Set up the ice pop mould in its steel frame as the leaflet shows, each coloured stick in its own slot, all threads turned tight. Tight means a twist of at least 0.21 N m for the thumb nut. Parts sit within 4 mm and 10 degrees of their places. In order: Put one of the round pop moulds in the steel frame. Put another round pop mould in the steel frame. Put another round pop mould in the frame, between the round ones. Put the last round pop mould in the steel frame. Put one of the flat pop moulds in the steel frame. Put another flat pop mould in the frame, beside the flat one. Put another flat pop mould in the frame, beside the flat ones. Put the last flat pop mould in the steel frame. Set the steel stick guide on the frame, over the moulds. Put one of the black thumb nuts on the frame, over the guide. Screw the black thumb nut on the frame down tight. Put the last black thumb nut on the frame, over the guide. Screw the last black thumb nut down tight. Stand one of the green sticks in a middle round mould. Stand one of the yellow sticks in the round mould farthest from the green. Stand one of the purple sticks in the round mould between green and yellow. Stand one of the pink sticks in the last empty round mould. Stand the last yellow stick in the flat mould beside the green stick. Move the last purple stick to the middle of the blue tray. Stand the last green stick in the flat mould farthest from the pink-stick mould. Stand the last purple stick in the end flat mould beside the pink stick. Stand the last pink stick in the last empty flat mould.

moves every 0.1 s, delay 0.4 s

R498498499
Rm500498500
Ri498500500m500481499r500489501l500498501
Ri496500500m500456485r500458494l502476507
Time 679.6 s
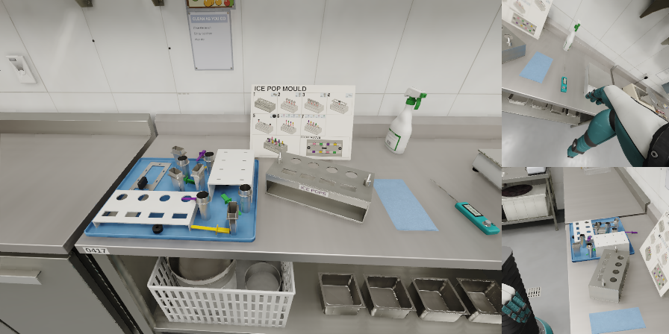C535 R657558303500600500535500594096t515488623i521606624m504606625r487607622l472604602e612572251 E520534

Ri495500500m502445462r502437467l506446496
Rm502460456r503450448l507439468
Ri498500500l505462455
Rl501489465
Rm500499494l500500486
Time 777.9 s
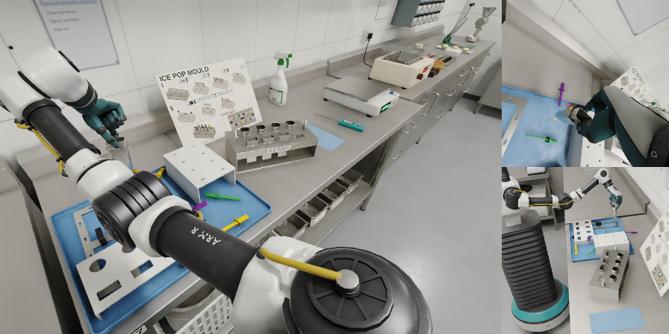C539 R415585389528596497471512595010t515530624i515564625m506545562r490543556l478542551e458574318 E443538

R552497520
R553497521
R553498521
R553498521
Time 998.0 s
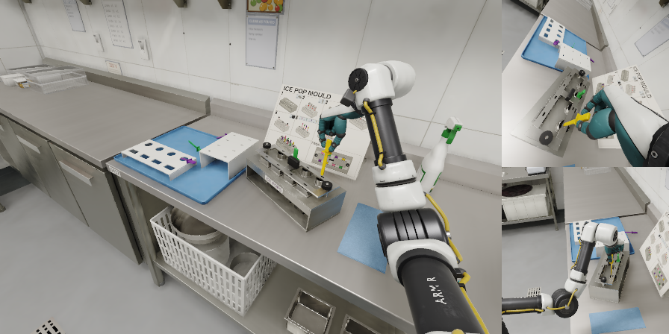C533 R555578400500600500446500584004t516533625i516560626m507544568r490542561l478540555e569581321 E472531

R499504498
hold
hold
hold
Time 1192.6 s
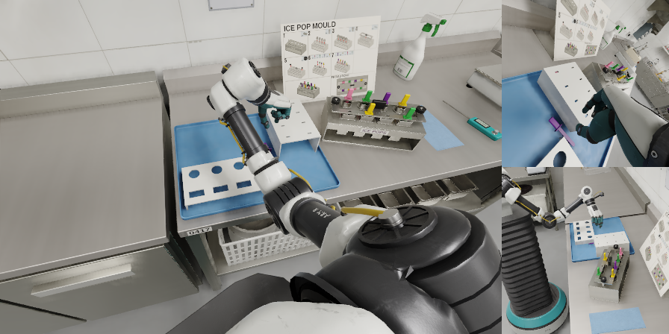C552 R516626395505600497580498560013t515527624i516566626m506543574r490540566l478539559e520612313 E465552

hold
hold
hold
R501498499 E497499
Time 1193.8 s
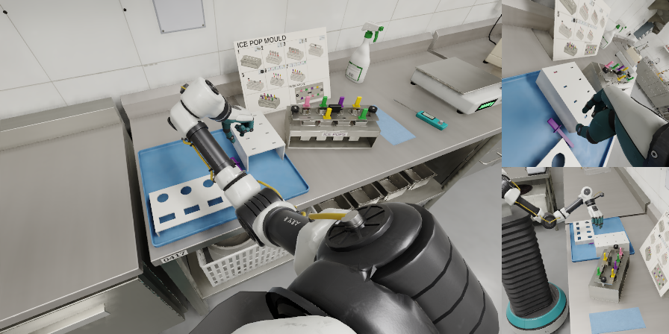C547 R473628393505600498562498578013t515527624i516566626m506543574r490540566l478539559e497613315 E450547

hold
hold
hold
hold
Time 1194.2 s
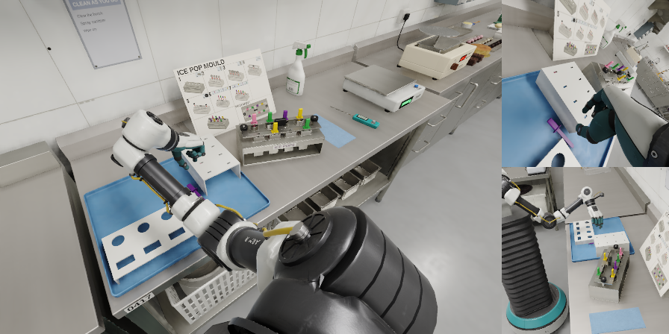C544 R451629388506600499551498586013t515527624i516566626m506543574r490540566l478539559e485614313 E443544

Rt504502500i499503500m500500501
Rt528515497i500519501m500500514r500499505l501500501
Rt547533485i502551491m498529546r499509535l500500517
Rt545550469i506565477m497582544r494551554l492522541
Rt519557458i510551475m497601513r493595531l483564536
Rt494547462i509524484m501575485r494588500l479577510
Rt491525478i506509492l487556487
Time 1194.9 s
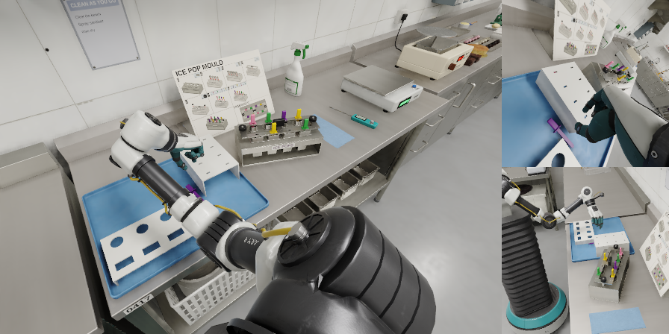C544 R451629388506600499551498586011t533535624i515578627m506543584r490539570l479539560e485614313 E442544

Rt495507495i502502498m502506495l497522487
Rt497496507i502494506m500480512r501493504l500504497
Rt492488515i502482515m500424513r503446516l503482511
Rt482483517i502478516m501398475r506406489l512437509
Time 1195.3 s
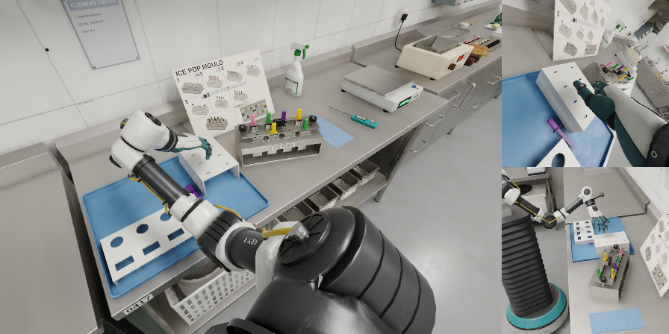C544 R451629388506600499551498586029t564598577i525639602m504645610r483632609l460607598e485614313 E442544

Rt474483512i502483510m501423441r506416450l518422475
Rt481489503i501489506r503456444l514445453
Rt491493499i500492504r501492468l508482461
Rt498498499m500500494l503500485
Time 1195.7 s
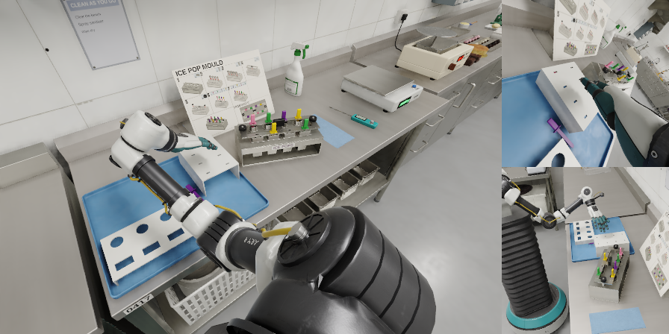C544 R451629388506600499551498586004t557593587i528628612m504594626r485602620l461606598e485614313 E442544

Rt499498500r500501494l501501495
R496502495501501501500l500501496
R488511489502503503500i500499500r500502497l500500498
R481523482502506506500r500501499l500500499
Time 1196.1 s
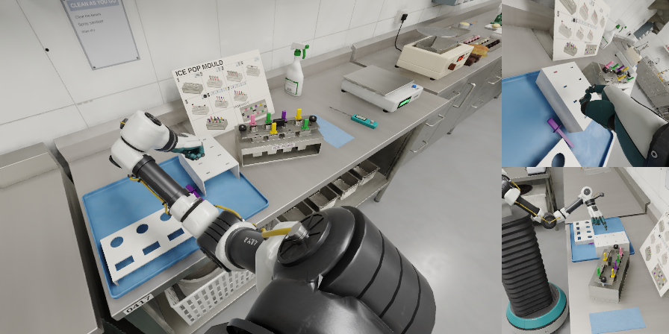C544 R451629388506600499551498586000t533580594i529612621m505540565r490536564l478536559e485614313 E442544

R478535477501510509500
R484538477500511509500
R494534483499510508500
R501527489497507506500
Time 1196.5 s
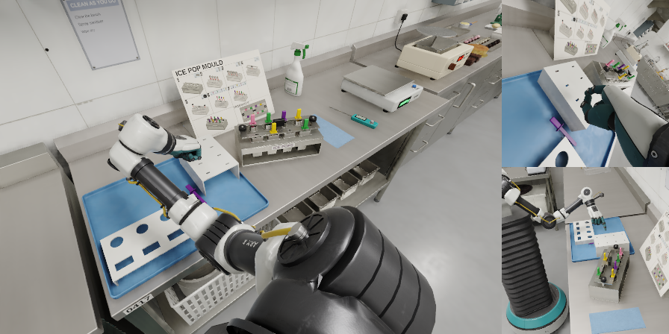C544 R447632385503600501554498584000t533579594i529610621m505540564r490538559l478537555e483616308 E442544

R504524494494504504500i496491505
Ri494487507
Ri489484509
Ri488482509
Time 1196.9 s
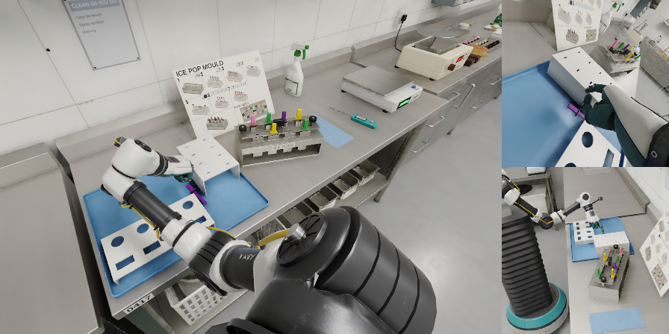C544 R441643380491599506565501576000t533578594i534620616m505540564r490538559l478537555e483620304 E442544

Ri487480509
Ri487479509
Ri486478509
Ri486477509
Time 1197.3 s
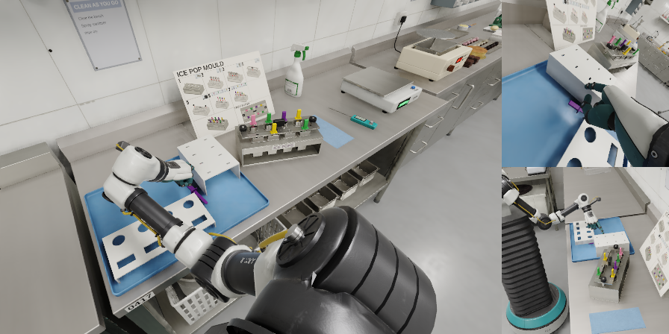C544 R441644379491599508566500575000t533578594i538622615m505540564r490538559l478537555e483620303 E442544

Ri485476509
Ri485474509
Ri485473509
Ri486472509
Ri486470509
Ri485470509
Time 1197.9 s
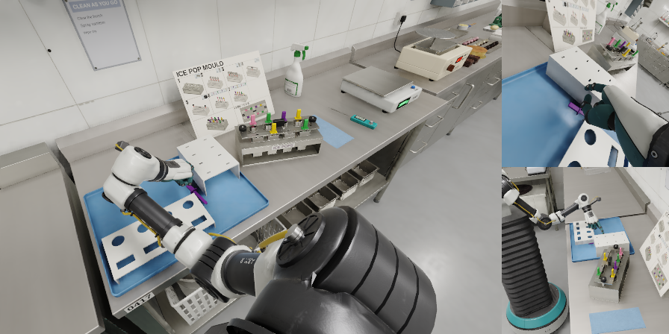C544 R441643380491599509566499575000t533578594i535619617m505540564r490538559l478537555e483620303 E442544

Ri485469509
R504521496i485468509
Ri485467508
Ri485466508
Ri484464508
Ri484463508
Ri484462507
R503517493i484462507
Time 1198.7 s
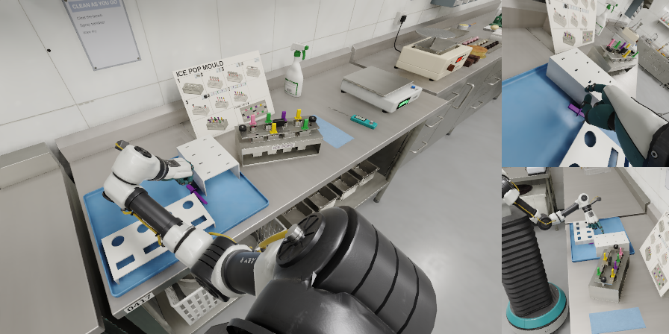C544 R441643380491599510565498576000t533578594i533616618m505540564r490538559l478537555e483620303 E442544

R501508492i484462507
R500500491
R498494491i490467505
R497481497i505511499
Ri509523498
R500495498i510522497
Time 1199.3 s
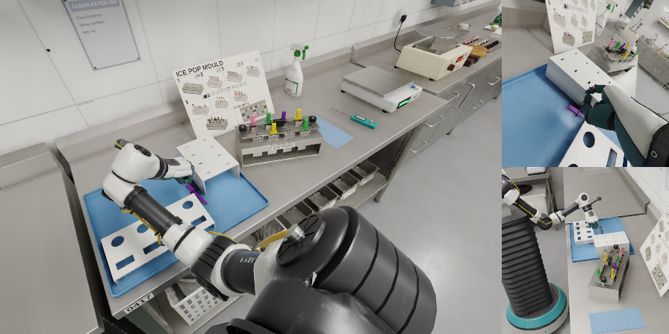C544 R441643378492599505566501575000t533578594i519595625m505540564r490538559l478537555e483620302 E442544

Ri507512498
Ri505509497
Ri503506498
hold
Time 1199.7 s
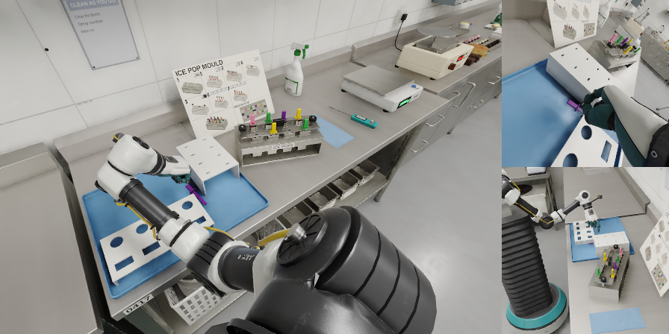C544 R440639376489599500567507574000t533578594i523598624m505540564r490538559l478537555e481618303 E442544

R500498498
hold
hold
R500508499
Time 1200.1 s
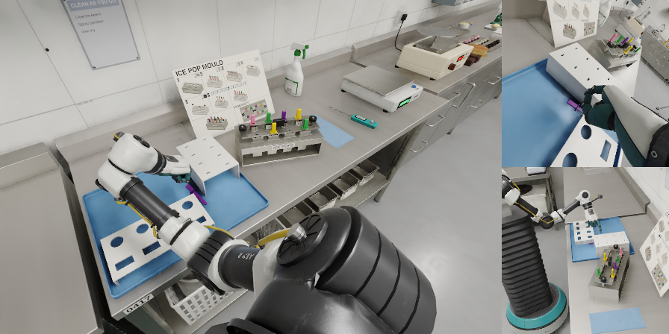C544 R440639376489599500567508574000t533578594i529610621m505540564r490538559l478537555e481618304 E442544

R500518500
R500524501
R501525502
R502523502
R502520502
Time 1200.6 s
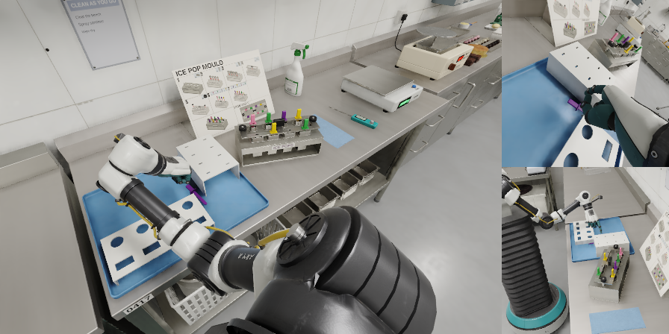C544 R440643376489599500567508574000t533578594i529610621m505540564r490538559l478537555e482619303 E442544

R502516501
R501513500
R501509500
R500507500
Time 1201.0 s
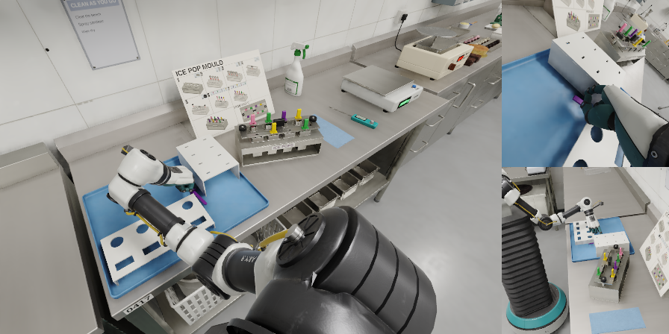C544 R440653378489599500567508574000t533578594i529610621m505540564r490538559l478537555e484620302 E442544

R501504499
R499500498
R496498496
R493498494
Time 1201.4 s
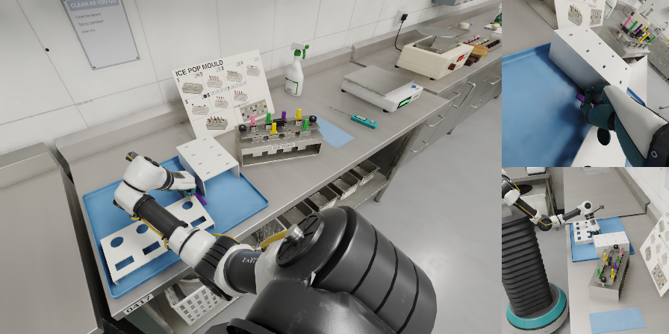C544 R441659378489599500567508574000t533578594i529610621m505540564r490538559l478537555e485620302 E442544

R491498492
R490498491
R491498491
R493498493
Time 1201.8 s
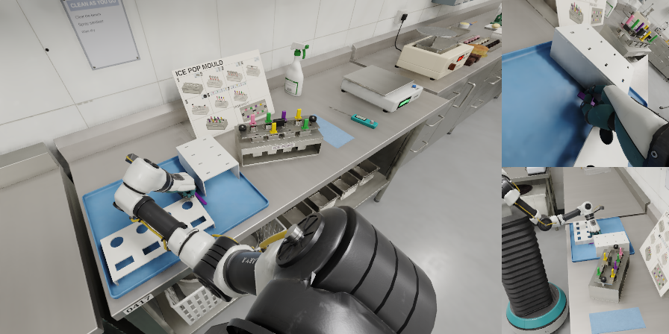C544 R439659377489599500567508574000t533578594i529610621m505540564r490538559l478537555e484620301 E442544

R496498496
hold
R500494499
R501489500
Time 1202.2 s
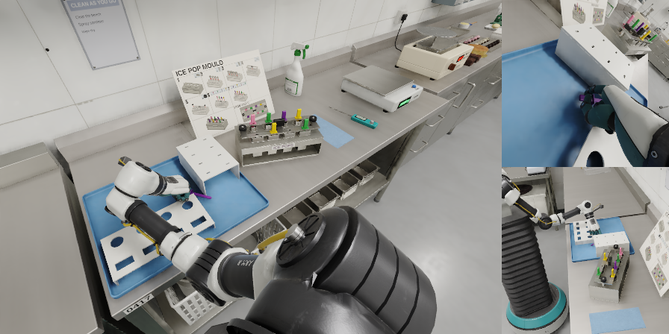C544 R436659375489599500567508574000t533578594i529610621m505540564r490538559l478537555e481620299 E442544

R500482500
R499477498
R498476497
R499479497
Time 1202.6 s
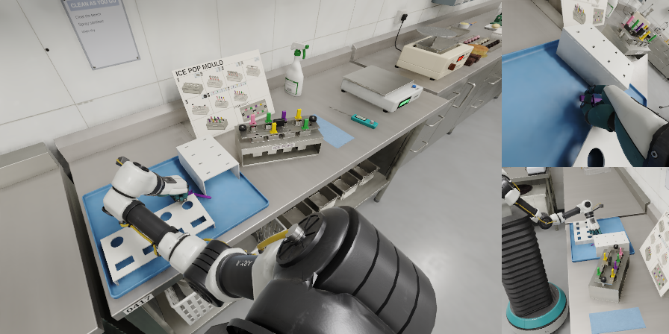C544 R435657375489599500567508574000t533578594i529610621m505540564r490538559l478537555e480619299 E442544

R500487498
hold
hold
hold
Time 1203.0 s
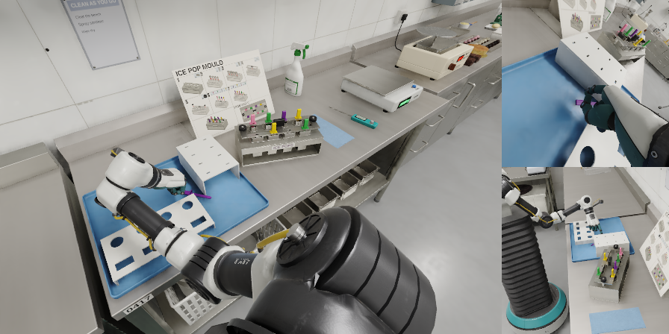C544 R435649374489599500567508574000t533578594i529610621m505540564r490538559l478537555e479618300 E442544

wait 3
Rt500498502i499500500
Rt499484516i496499501m500501501
Rt494457530i491498502m501502505r500500502l500500501
Rt489431528i489496502m501502507r500502505l501501503
Rt486429513m501501506r500501504
Rt487449500i495497501m500502505l501500502
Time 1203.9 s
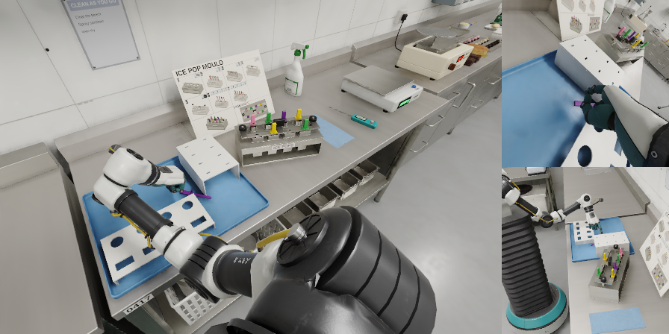C544 R435648374489599500567508574000t533575599i527610621m505540564r490538559l478537555e479618300 E442544

Rm500502504r500500502l500500501
Rl500500501
Rt499497499r500501501
R500498501500497497500t500515501i500489502r500501502l501501501
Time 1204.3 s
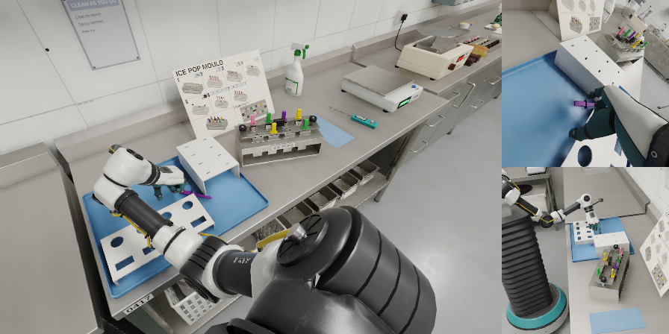C544 R435648374489599500567508574062t519497626i516606623m506542572r490539563l479538558e479618300 E442544

R501499506498491492500
R501500511496486487500t500513500i500486500
R502501515494482484500t500510500i500489500
R502501516494480482500t500513500i500489500
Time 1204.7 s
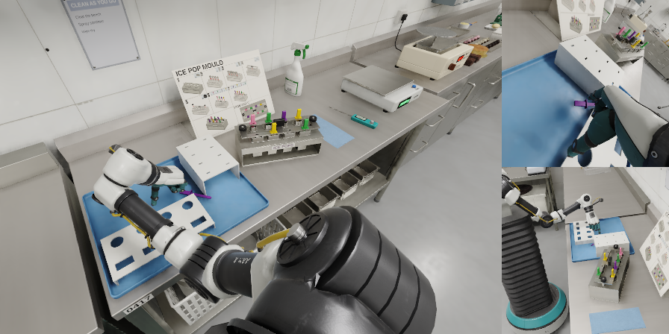C544 R435648375490600499566507575067t515492624i515602625m506544575r490539565l478538559e478618301 E442544

R503501516494480482500t500514500i500488500
R502501514495482483500t500511500i500489500
R502501511495484486500t500509500i500488500
R502501506497489490500t500499500i500498500
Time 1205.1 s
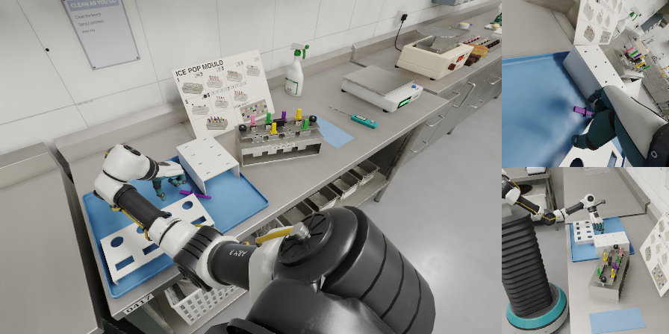C544 R436649380514599492546501589040t515510625i515585626m506544575r490540566l479539559e475612305 E442544

R501499502499495496500t500504499i500493499m500500498r500501498l500500499
Rt500501500i500499500m500500499r500501500l500500501
R500497499t500504499i500494499r500500499l500501500
Rt500503500i500498500m500500501r500500501l500500501
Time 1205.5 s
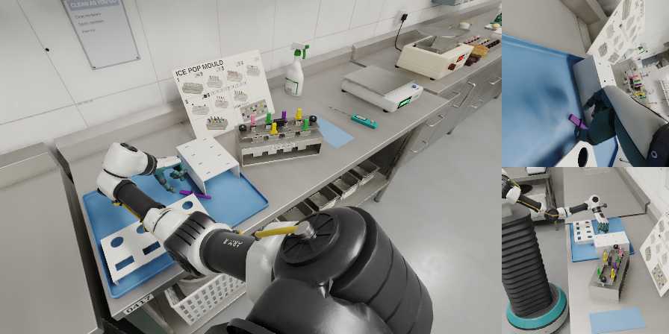C544 R438650386536593490526500597022t515521625i515573626m506544575r490540566l479539559e471608309 E442544

Ri500497500r500499500l500500499
Ri499500500r500500501l500499500
Rt500503500i500497500m500500499r500500499l501500500
Rt499500500i500501500m499500500r500501500
Rt500499500
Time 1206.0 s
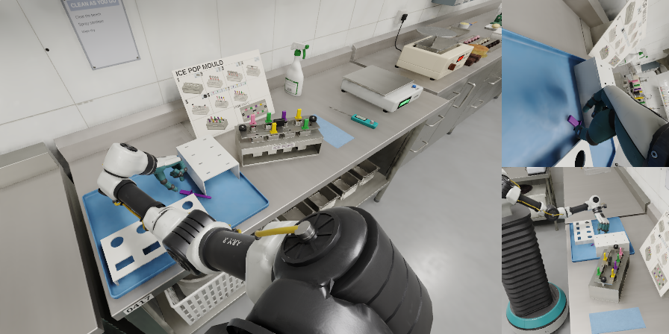C544 R438650386536593490525500597017t515524624i515568625m506544574r490540566l479539559e471607309 E442544

Rm500500501r500500501
R502503499500502498500
R504512500499506494500
R506517499498507493500
R507517497
R508515496
R508512496
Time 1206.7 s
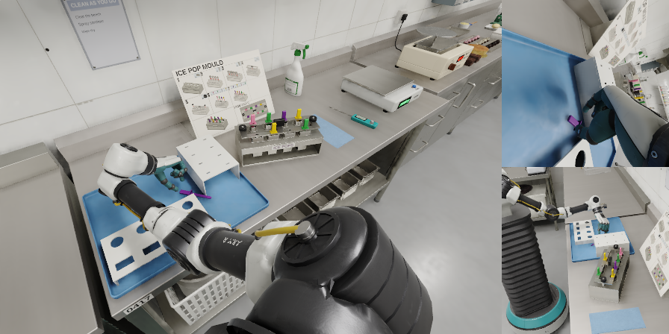C544 R438651386538592489527500596017t515525624i515569625m506544574r490540566l479539559e469605310 E442544

R505506497
hold
Rt500503500i500498500r500500499
Rt501507499i501493499m500500498r500500497l500500498
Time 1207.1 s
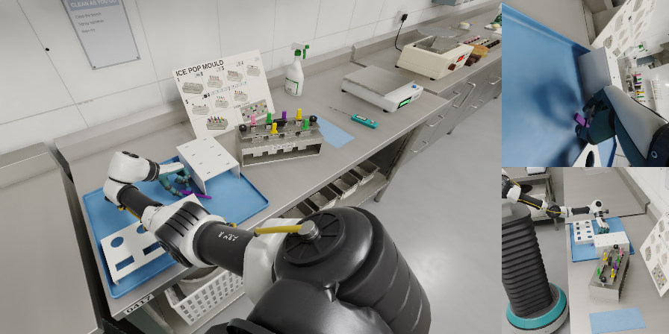C544 R442659385542590486532500595017t515525624i515569625m506544574r490540566l479539559e469605310 E442544

Rt501511498i501489498m500500497
Rt501510498i501489498m500500497r500500497l500500497
Rt501508498i501491498m500500497r500500497
Rt501506499i501493499m500500497r500500497l501501498
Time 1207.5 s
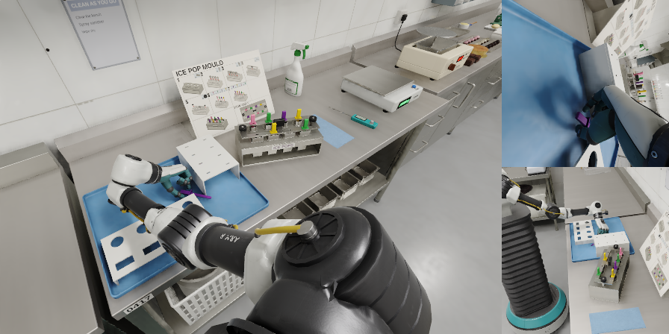C544 R442659386541590486532500595016t515525624i515569625m506544574r490540566l479539559e469605311 E442544

Ri501493498m500500497r500500497l501501498
Rt501506499m500500497r500500497l500501498
Ri501492498m500500497l500500498
R501502497m500500497r500501497l500500498
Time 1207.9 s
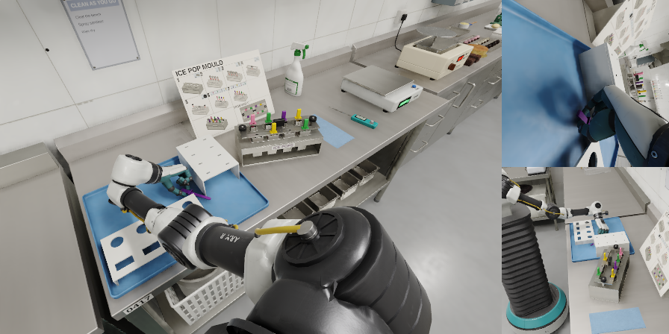C544 R442659386542590486532500595004t515534623i516562624m506544570r490540562l479539556e469605311 E442544

Rt500506498m500500497l500501498
Rt501507498i502491498
Rm500501498r499501499l500501499
hold
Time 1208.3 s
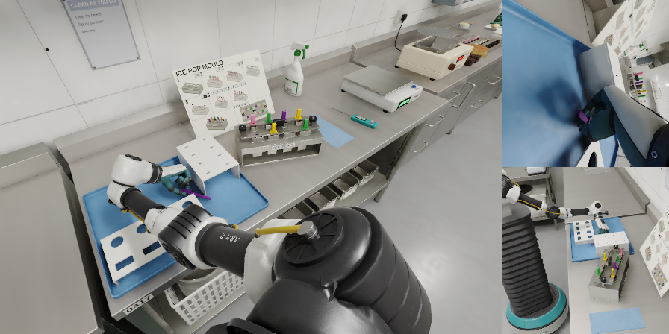C544 R442659386542590486532500595003t515535623i516561624m507544566r491540559l479540553e469605311 E442544

hold
Rt501508498i501491497r500501499
hold
hold
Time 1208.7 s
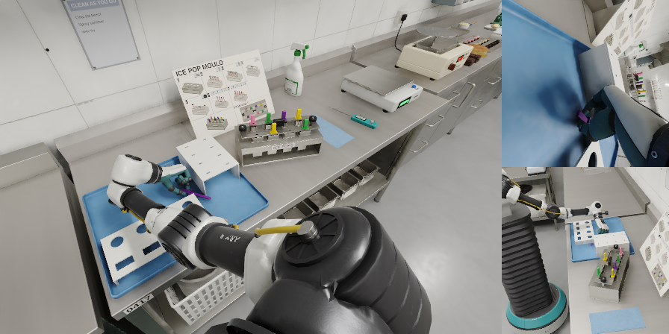C544 R442659386542590487532499595004t515534623i516561625m507544563r490541557l478541552e469605311 E442544

hold
hold
hold
Rt501504499i501495499
